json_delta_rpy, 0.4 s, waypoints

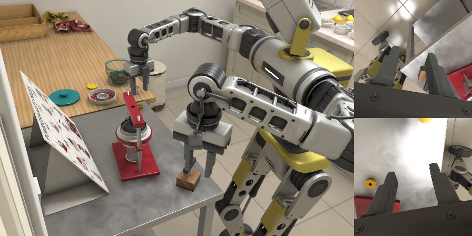R 436 -366 133, 0 0 -100, -94 -35 0, 46. L 465 281 293, 0 0 -100, 69 -72 0, 36. Base. Camera 719 794 803, -30 -77 -56, -94 33 4

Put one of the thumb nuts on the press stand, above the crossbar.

{"right": {"position": {"x": -18.9, "y": -63.6, "z": -83.1}, "rotation": {"roll": 0.2, "pitch": 0.1, "yaw": 5.4}}, "left": {"position": {"x": 0.1, "y": 0.1, "z": -0.2}, "rotation": {"roll": 0.0, "pitch": 0.1, "yaw": 0.0}}}
